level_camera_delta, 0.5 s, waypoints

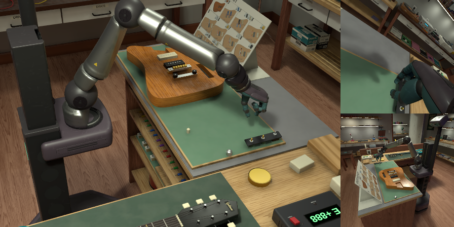R 307 882 1248, 2 100 -1, 98 -2 20, 7, tips 15 31 124, 16 62 125, 6 44 74, -10 40 66, -22 39 60. Base. Camera 1831, 1 58 81, 100 -2 0

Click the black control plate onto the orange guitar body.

R536516440501477499501t500500500i500501500m500500500r500500500l500500500 B500500500
